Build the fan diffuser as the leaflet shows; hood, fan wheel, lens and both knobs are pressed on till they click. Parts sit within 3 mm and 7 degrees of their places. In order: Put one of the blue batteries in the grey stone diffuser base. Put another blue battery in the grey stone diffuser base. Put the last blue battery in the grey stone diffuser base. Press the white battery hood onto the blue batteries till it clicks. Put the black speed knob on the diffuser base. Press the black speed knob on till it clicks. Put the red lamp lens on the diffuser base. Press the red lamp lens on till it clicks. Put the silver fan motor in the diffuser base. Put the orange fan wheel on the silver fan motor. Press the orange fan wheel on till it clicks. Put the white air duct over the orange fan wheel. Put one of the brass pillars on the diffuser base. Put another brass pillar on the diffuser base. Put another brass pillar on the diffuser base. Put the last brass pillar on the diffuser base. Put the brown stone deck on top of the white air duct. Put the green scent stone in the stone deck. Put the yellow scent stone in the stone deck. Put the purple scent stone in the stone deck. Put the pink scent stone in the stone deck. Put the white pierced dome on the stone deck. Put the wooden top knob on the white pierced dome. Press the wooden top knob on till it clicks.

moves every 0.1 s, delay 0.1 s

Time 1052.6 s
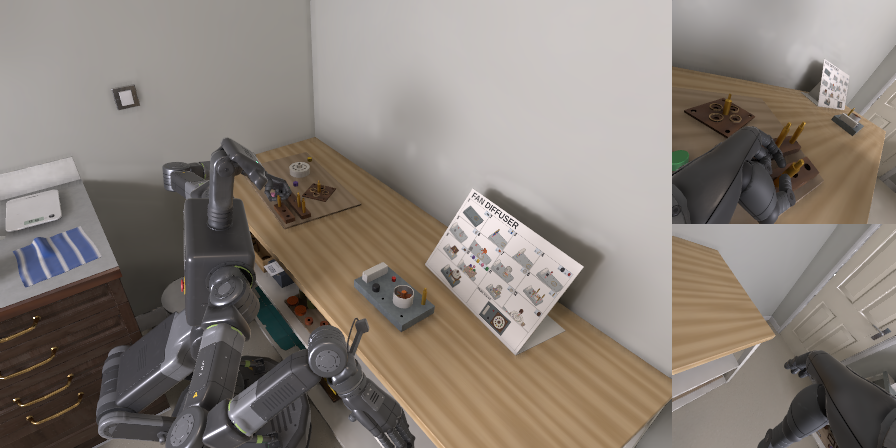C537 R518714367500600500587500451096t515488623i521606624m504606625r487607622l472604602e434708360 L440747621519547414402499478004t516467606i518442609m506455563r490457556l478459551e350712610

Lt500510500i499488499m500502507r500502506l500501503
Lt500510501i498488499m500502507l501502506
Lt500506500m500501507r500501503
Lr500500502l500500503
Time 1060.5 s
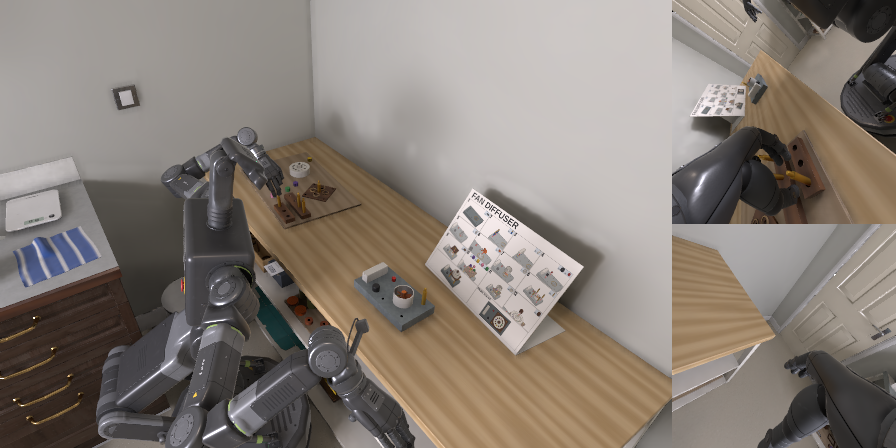C537 R518714367500600500587500451096t515488623i521606624m504606625r487607622l472604602e434708360 L435733618521597514446500584036t515479624i524428625m506427625r490460566l479461560e350716609

L501497501
L502486501500500501500
L504476500501500502500
L509480498502499509500
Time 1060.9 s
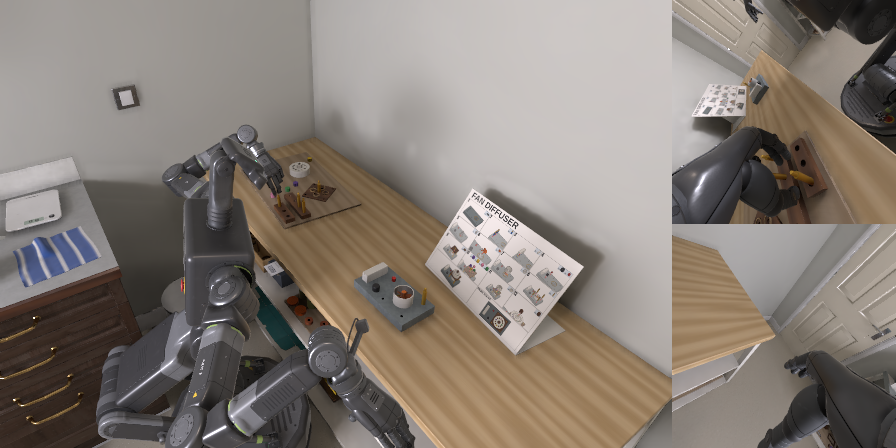C537 R518714367500600500587500451096t515488623i521606624m504606625r487607622l472604602e434708360 L435729619520597514446499584037t515479624i524427625m506427625r490460566l479461560e351715610

L514492496504498516500
L514503497504499515500
L509510498503499510500
L503516499
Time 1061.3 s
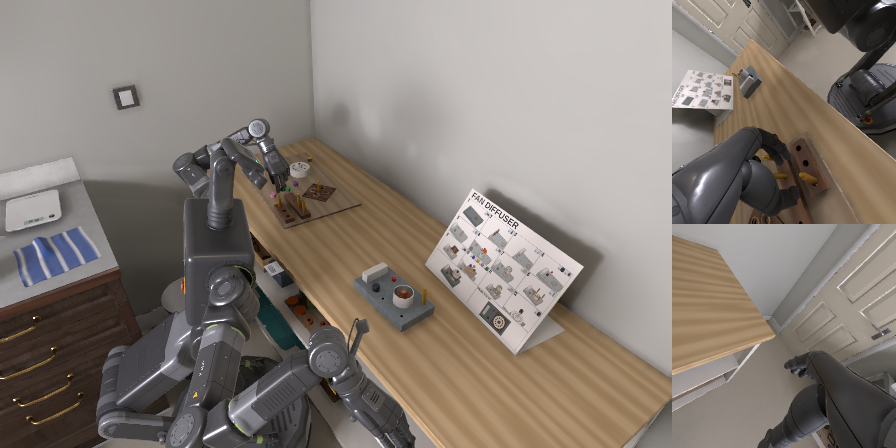C537 R518714367500600500587500451096t515488623i521606624m504606625r487607622l472604602e434708360 L439727617502598519446486583037t515479624i524427625m506427625r490460566l479461560e360708618

L501517500500500501500
L500512501
L501504501
hold
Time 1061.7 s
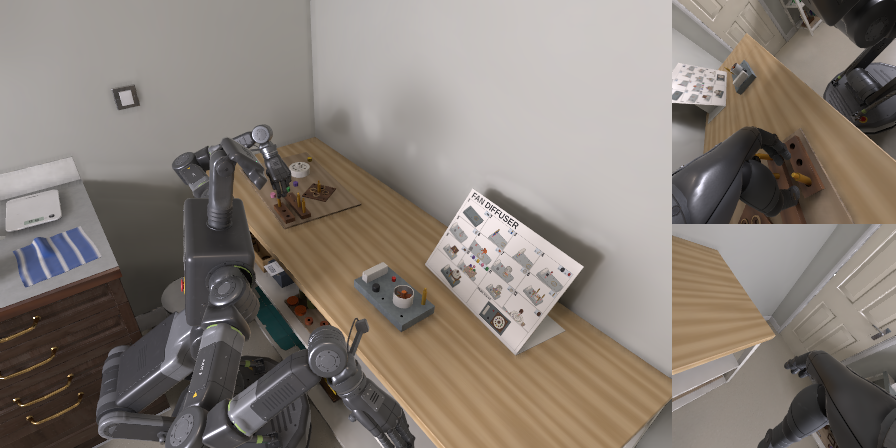C537 R518714367500600500587500451096t515488623i521606624m504606625r487607622l472604602e434708360 L439733617500598519446484583037t515479624i524427625m506427625r490460566l479461560e360708618

hold
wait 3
L502504500501500502500t500495500i500505500m500505500
L503509501501499503500e506501503
L503513502501499503500i500505500m500505500
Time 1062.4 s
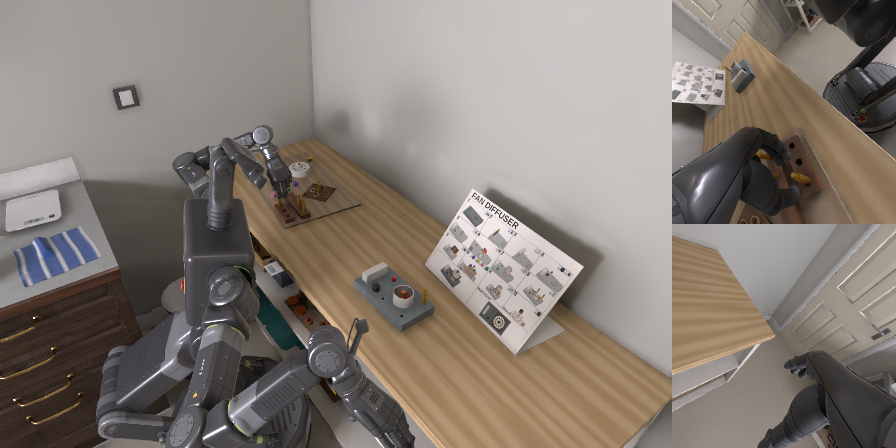C537 R518714367500600500587500451096t515488623i521606624m504606625r487607622l472604602e434708360 L440734617498598520446482582033t515477624i524429626m506430625r490460566l479461560e360708618

L501515504i500502500m500501500
L500516504t500494499i499504499m500503499r500500498l500500498
L500515503t500499500i500501500m500501500r500500499l500500499
L500509502t500495499i500503499m500503499r500500499
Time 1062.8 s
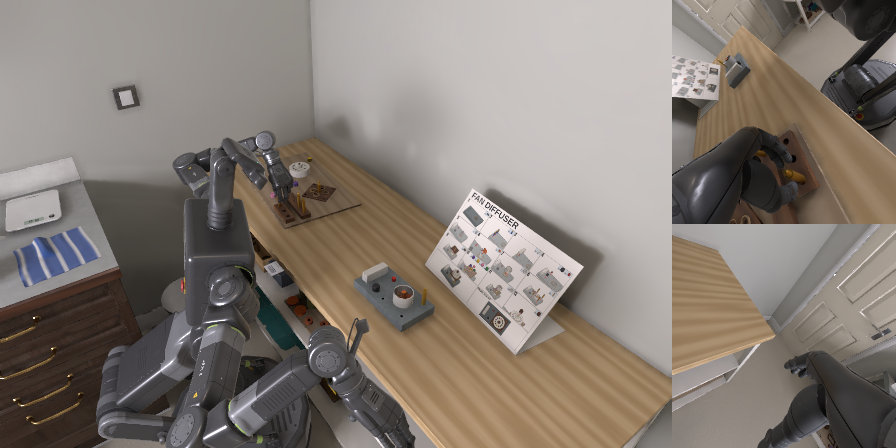C537 R518714367500600500587500451096t515488623i521606624m504606625r487607622l472604602e434708360 L440740619496598520446481582023t515472624i523434625m506433625r490460565l479461559e360708618

Lt500502501i500499501m500499501r500500501l500500501
Li500499500
hold
Lt500497500i500503500m500503500
Lt500494500i500504500m500506500
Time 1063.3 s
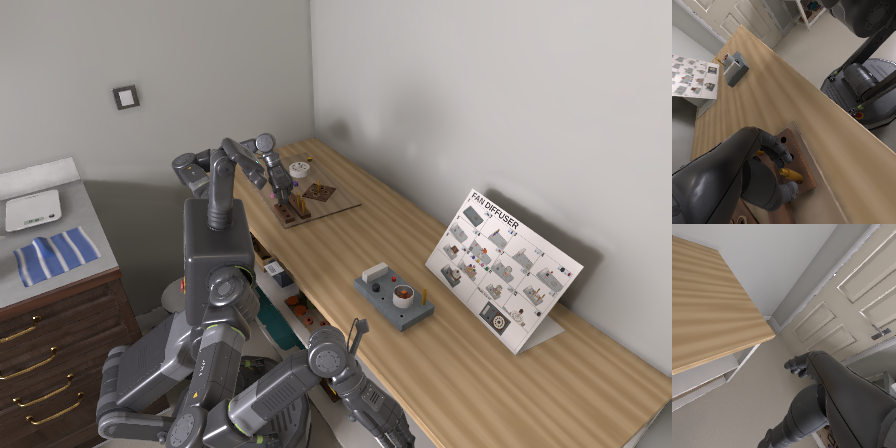C537 R518714367500600500587500451096t515488623i521606624m504606625r487607622l472604602e434708360 L440742619497598520446481582025t515473625i524434625m506433626r490460566l478461560e359708617

Lt500494500i500505500
Lt500495500i500505500m500506500
Lt500495500i500505500m500506500
Lt500495500i500505500m500506500
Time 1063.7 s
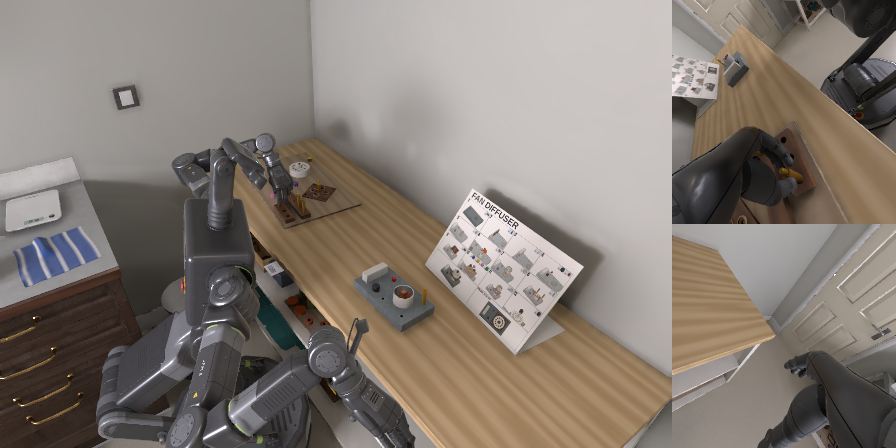C537 R518714367500600500587500451096t515488623i521606624m504606625r487607622l472604602e434708360 L440742619497598520446481582012t515467625i524439625m506440626r490460566l478461560e359708617

Lt500495500i500505500m500506500
Lt500500499i500501500m500506500
Lt500495498i500502499m500502498
Lt501490496i499504498m500503497r500500497l501500498
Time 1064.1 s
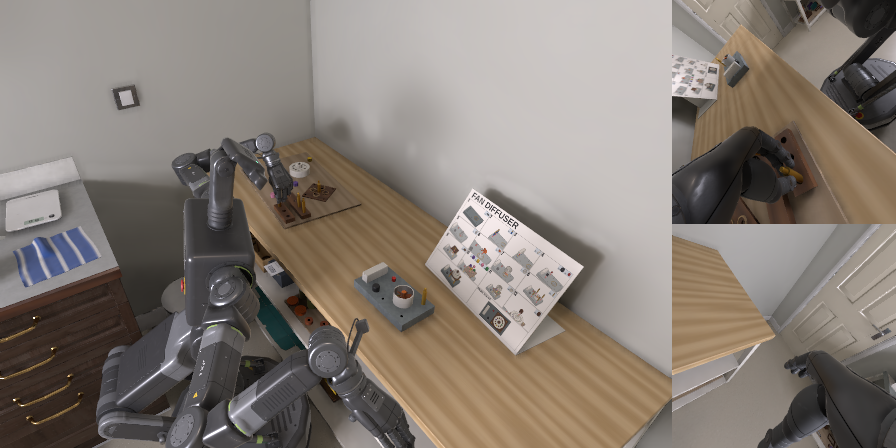C537 R518714367500600500587500451096t515488623i521606624m504606625r487607622l472604602e434708360 L440742619497598520446481582007t515466625i524442626m506446627r490460566l478461560e359708617

Lm500501498
Lm500502499r500500497l501499497
Lt500492498i499505498r500500497l501500497
Lr500500497
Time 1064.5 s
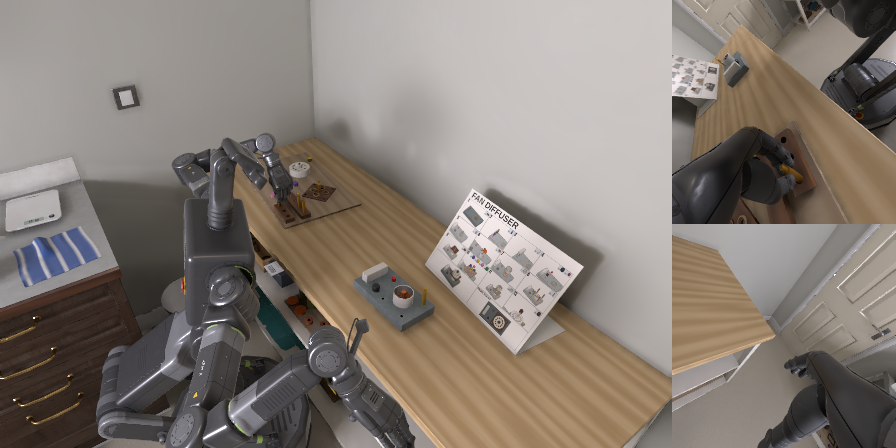C537 R518714367500600500587500451096t515488623i521606624m504606625r487607622l472604602e434708360 L440742619497598520446481582004t515463624i524442626m506445625r490460563l479460557e359708617

Lr500500497l500500498
hold
Lt501492498r500500497l500500498
L501499501498500500500
L501499503496500499500r500499497l500499498
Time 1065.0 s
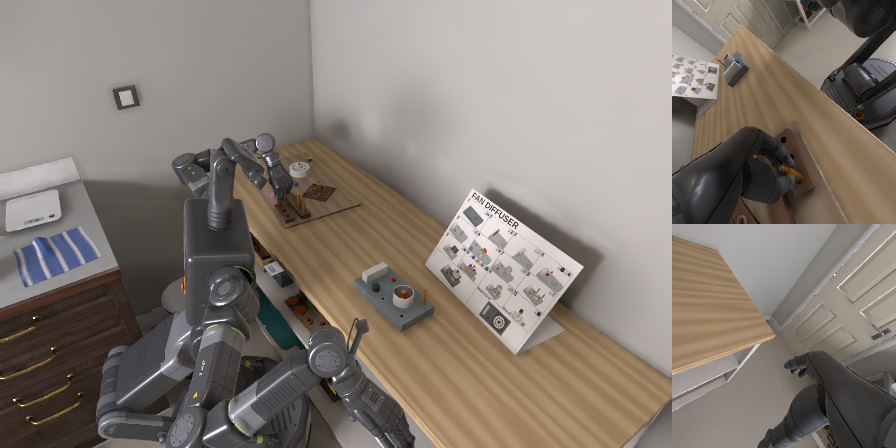C537 R518714367500600500587500451096t515488623i521606624m504606625r487607622l472604602e434708360 L440742619497598520446481582004t515463624i524442625m506445625r490460560l479460554e359708617

L500499504495500499500
L500499504495500499500
L500499503495500500500r499499499l500499499
L501499503496500500500
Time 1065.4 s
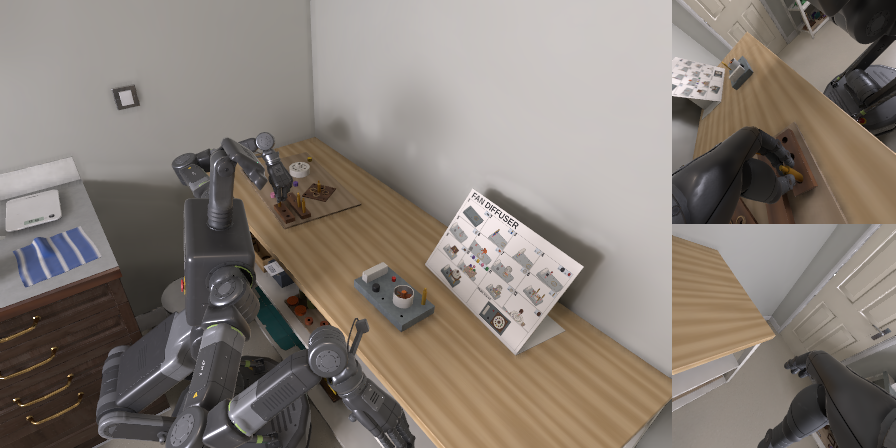C537 R518714367500600500587500451096t515488623i521606624m504606625r487607622l472604602e434708360 L440742620498599514446487583004t515463624i524442625m506445625r490459557l479459552e359708617

L501499503496500499500
L500499503495500499500t502492497i499506498r500498499
L500498503495500499500
L500498503496500500500
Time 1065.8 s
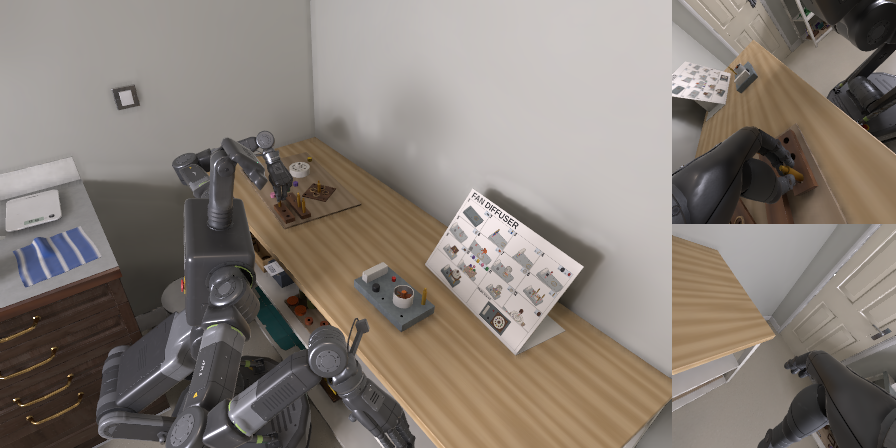C537 R518714367500600500587500451096t515488623i521606624m504606625r487607622l472604602e434708360 L440741621499600507445493584004t515463624i524442625m506445625r490458556l478459551e359708617

L501498503496500500500
L501497502496500499500i498506498
L500488502497500499500m499503498
L500479502t501490497i498507498m499504498
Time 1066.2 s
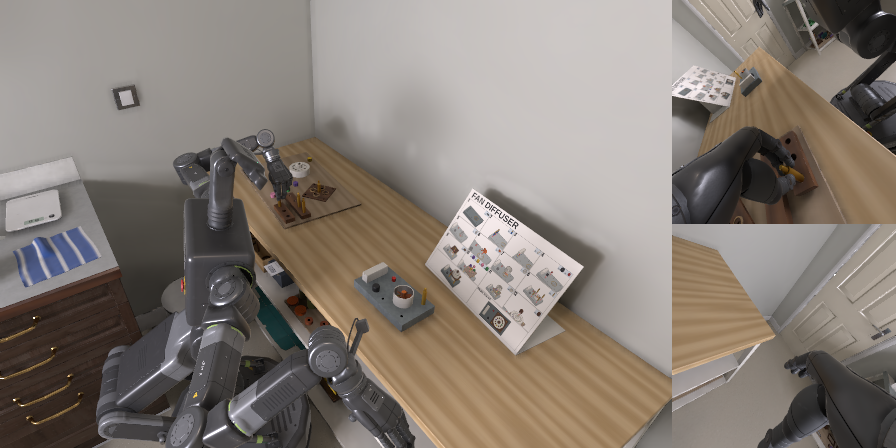C537 R518714367500600500587500451096t515488623i521606624m504606625r487607622l472604602e434708360 L440741622500600501445499584004t516463624i524442625m507445625r490457556l478459551e360708618

L501475501t502489497
L501477501m500503499
L501486500i498508497
L501495500i498509497
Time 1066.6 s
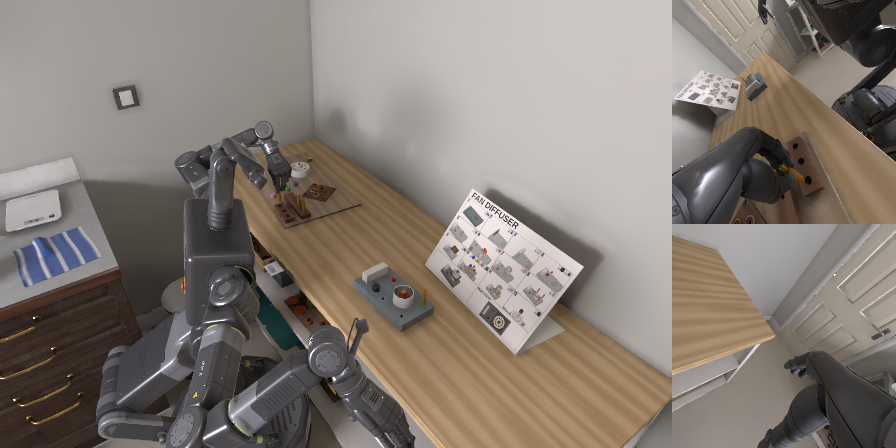C537 R518714367500600500587500451096t515488623i521606624m504606625r487607622l472604602e434708360 L439731622501600500445500584003t515462624i524441626m506447624r490457556l478459551e362707619

hold
hold
L510492487e506501504
L520486472500499501500e513499507
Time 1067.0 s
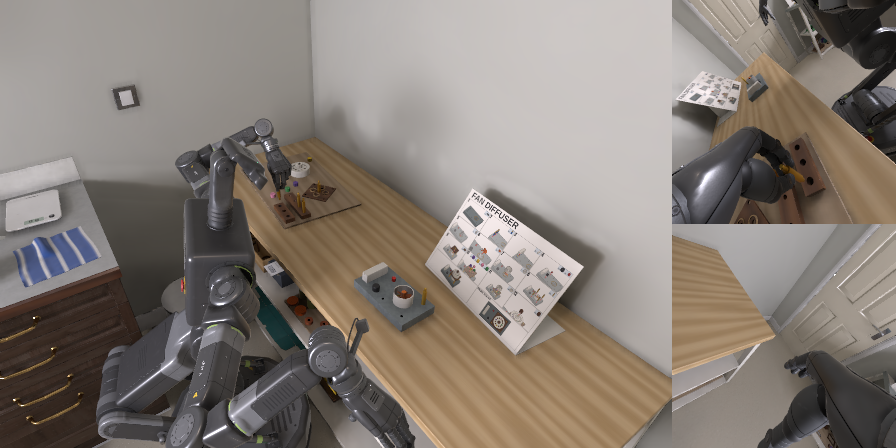C537 R518714367500600500587500451096t515488623i521606624m504606625r487607622l472604602e434708360 L440730622500600500445500584003t515462624i524442626m506447624r490457556l478459551e362707619

L530488458500498501500e518495510
L536494451500498500500
L539497446500498499500
L539498446499497499500t501490497m500501500
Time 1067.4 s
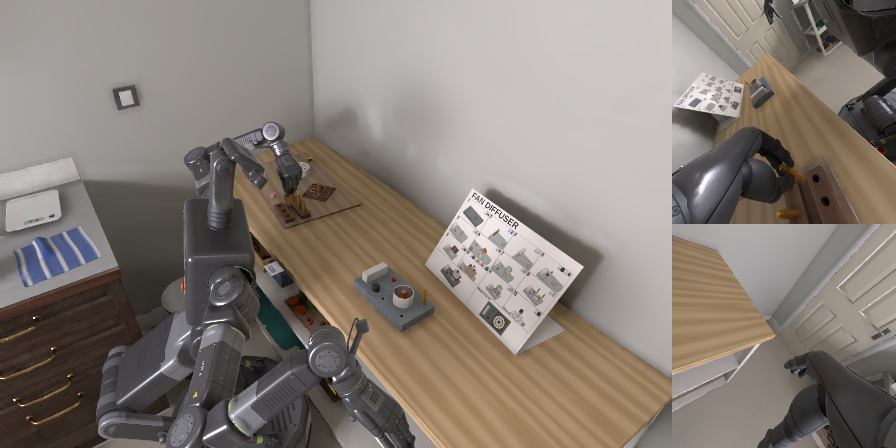C537 R518714367500600500587500451096t515488623i521606624m504606625r487607622l472604602e434708360 L453726604500600501444499583003t515462624i524442626m506447624r490457556l478459551e369705623

L538498447499497500500
L539498446499497500500
L539498445499497499500
L539498446500497499500e558481507
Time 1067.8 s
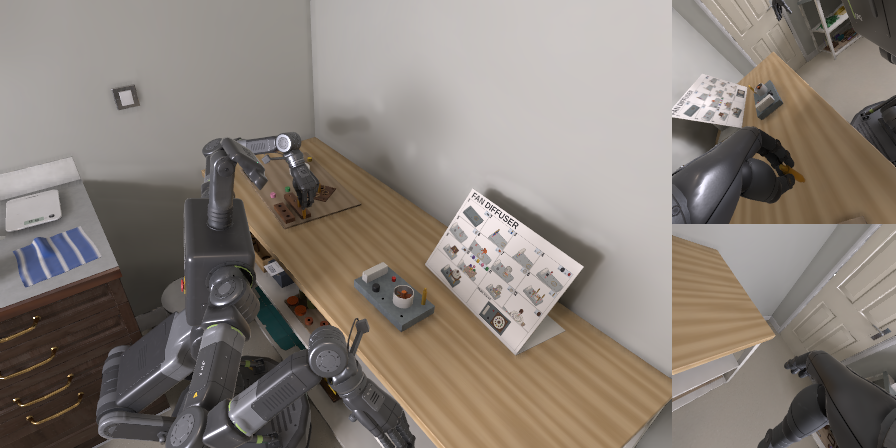C537 R518714367500600500587500451096t515488623i521606624m504606625r487607622l472604602e434708360 L469725581499600500440499580003t515462624i524442626m506447625r490457556l478459551e386699629

L539497446500497499500e562479501
L539497446e565478495
L539498446499498499500e566481489
L539497447499497499500e565479482
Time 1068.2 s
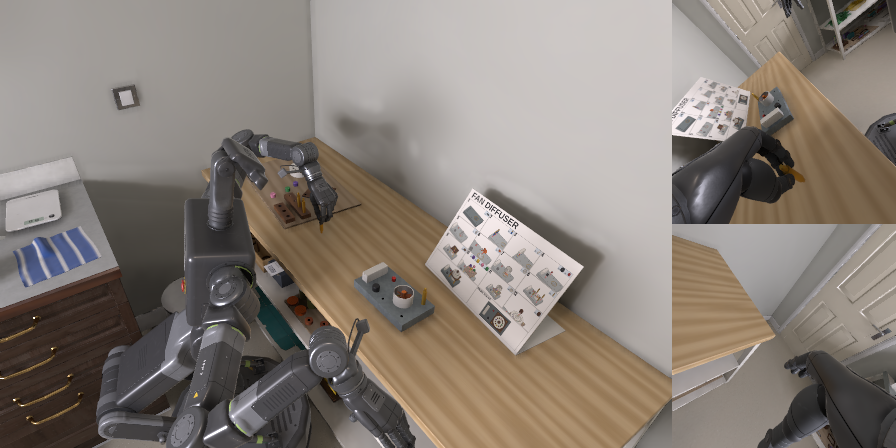C537 R518714367500600500587500451096t515488623i521606624m504606625r487607622l472604602e434708360 L485725558499600501438499578003t515462624i524442626m506447625r490457556l478459551e412691630

L538497447499497499500
L539497446500497499500
L539497446500497499500i498510496
L539497447500497499500e555484459
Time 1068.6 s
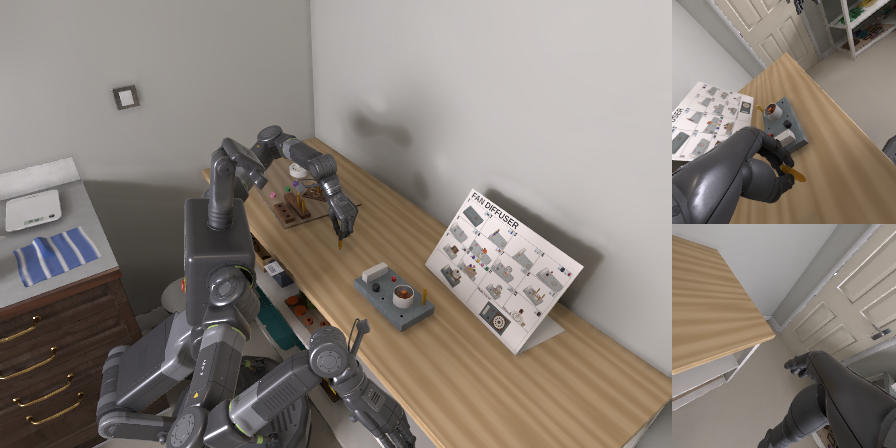C537 R519714367500600500587500451096t515488623i521606624m504606625r487607622l472604602e434708360 L501724535499600501435499576002t515462624i524441626m506447625r490457556l478459551e439683620

L538498448499497499500e548486457
L538497447499497499500e546490452
L538497447500497499500e543492447
L539497446500497499500t504490497m501500500e538494445
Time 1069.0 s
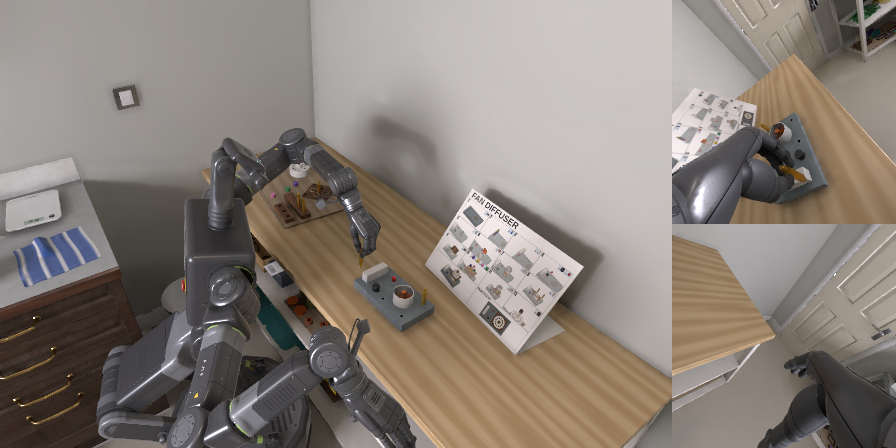C537 R519714367500600500587500451096t515488623i521606624m504606625r487607622l472604602e434708360 L517723513499600500432499573002t514462624i524442625m506447625r490457556l478459551e461677602

L539496446499497499500e534496441
L539497447499497499500e529501441
L539497447500497498500e525502436
L536499450500497498500e520505436
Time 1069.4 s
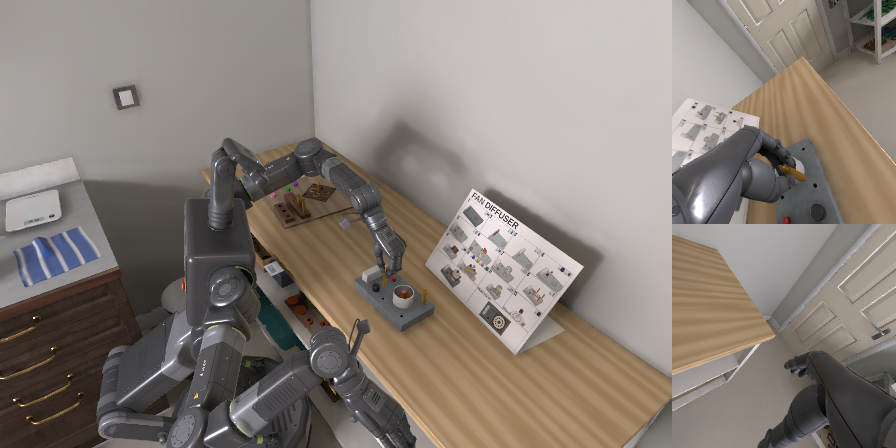C537 R519714367500600500587500451096t515488623i521606624m504606625r487607622l472604602e434708360 L534722490498600500429499571003t515462624i524442625m507447625r490457556l478459551e476676578

L528509461
L518521477
L509527491
L503526498e506524496
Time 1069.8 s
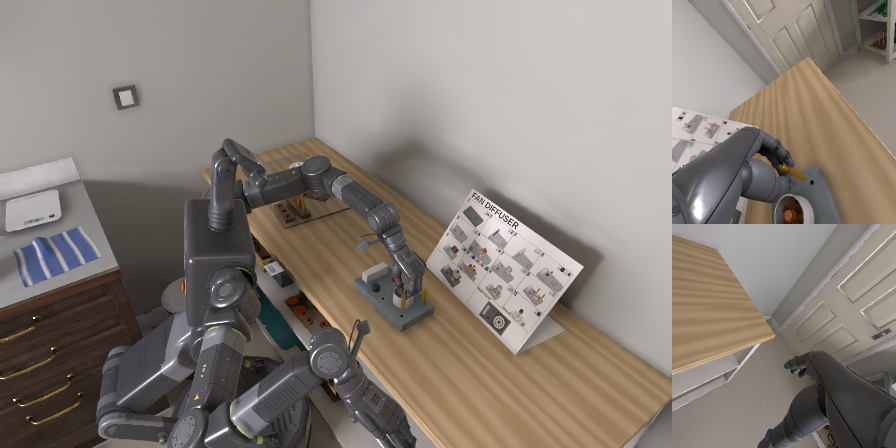C537 R519714367500600500587500451096t515488623i521606624m504606625r487607622l472604602e434708360 L544728475499600500428499569003t515462624i524442625m507447625r490457556l478459551e482680558

L499516501
L499505501
hold
hold
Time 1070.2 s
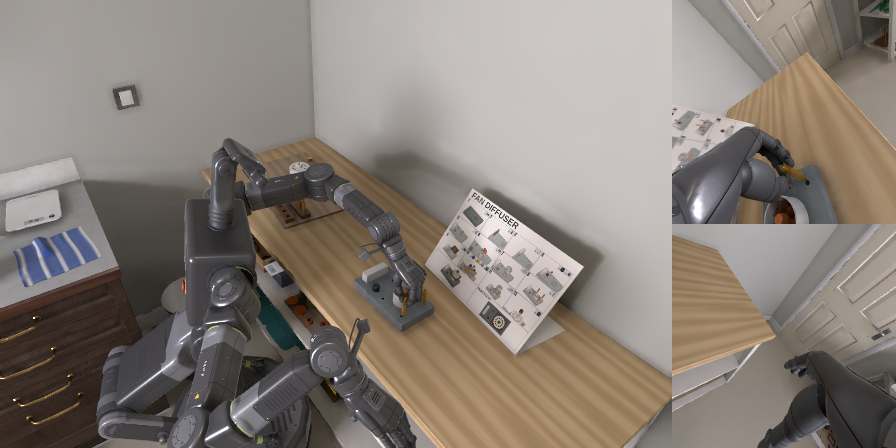C537 R519714367500600500587500451096t515488623i521606624m504606625r487607622l472604602e434708360 L545734475500600500428500569003t515462624i524442625m507447625r490457556l478459551e484687558

L499499501
hold
L498499502
L497498502
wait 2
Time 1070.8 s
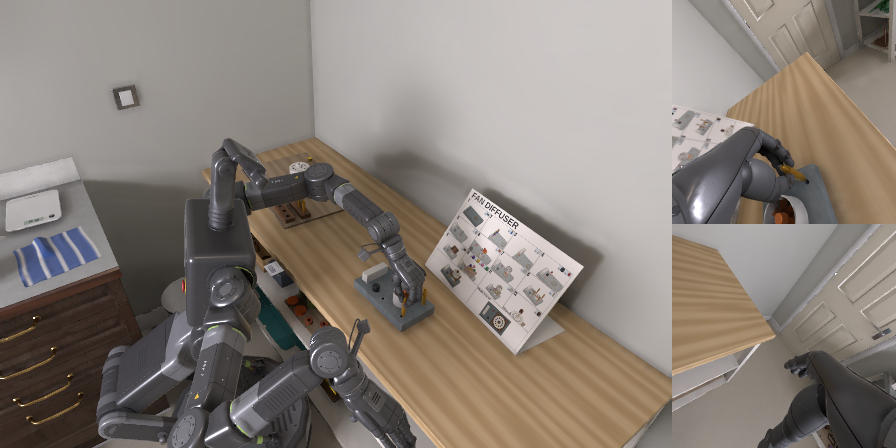C537 R519714367500600500587500451096t515488623i521606624m504606625r487607622l472604602e434708360 L545734475500600500428500569003t515462624i524442625m507447625r490457556l478459551e484687558

hold
Li498509497m500499501
hold
hold
hold
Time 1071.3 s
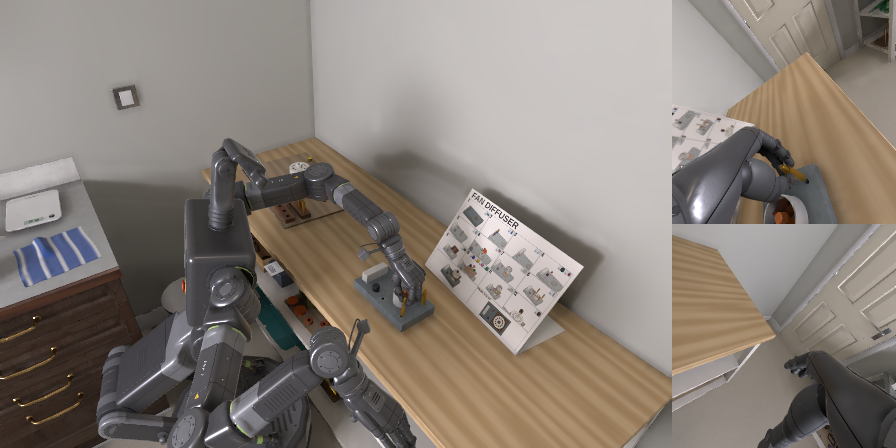C537 R519714367500600500587500451096t515488623i521606624m504606625r487607622l472604602e434708360 L544734475500600500428500569003t515462624i524441626m506446625r490457556l478459551e484687558

hold
L498498500t504491497i497510496
hold
hold
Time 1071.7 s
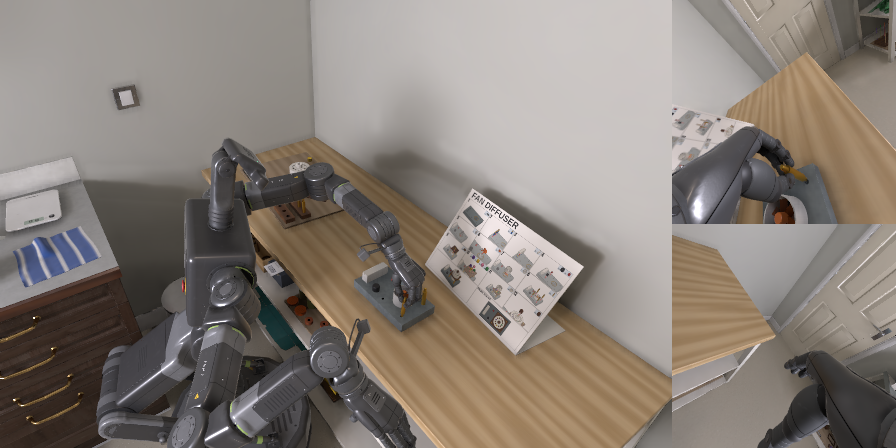C537 R519714367500600500587500451096t515488623i521606624m504606625r487607622l472604602e434708360 L544734475500600500428500569003t516462624i524441626m506447625r490457556l478459551e484687558

hold
L499499502
L499501504
hold
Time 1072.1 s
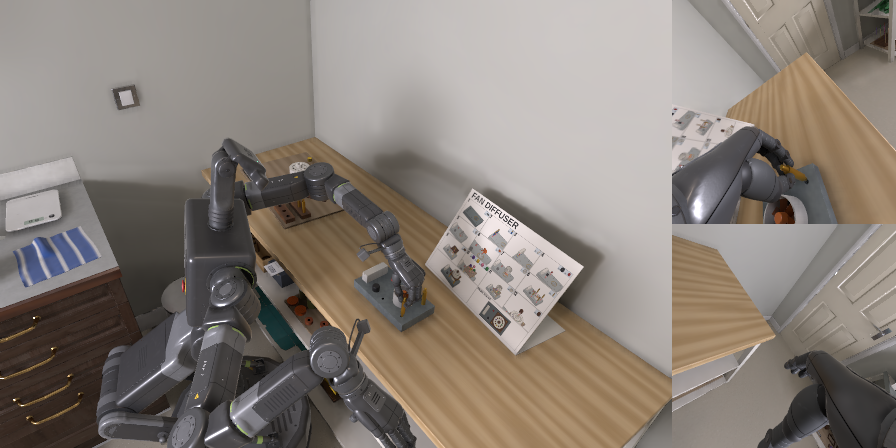C537 R519714367500600500587500451096t515488623i521606624m504606625r487607622l472604602e434708360 L544734475500600500428500569003t516462624i523441626m506447625r490457556l478459551e484686558

L499501502
L499501500
L499501500
L498501501499500499500
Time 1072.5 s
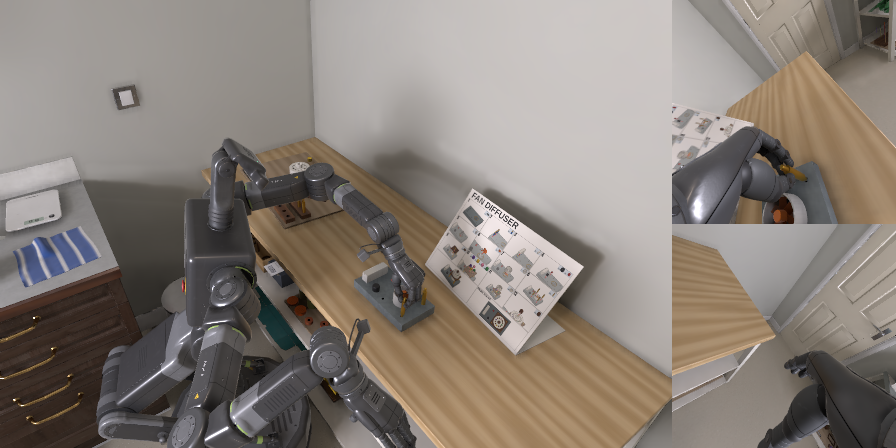C537 R519714367500600500587500451096t515488623i521606624m504606625r487607622l472604602e434708360 L544736476500600500428500569003t516462624i523441626m506447625r490457556l478459551e484687559

L497501502498500498500t502491497m500499500
L496502503497500497500
L496502503497500496500e500506509
hold
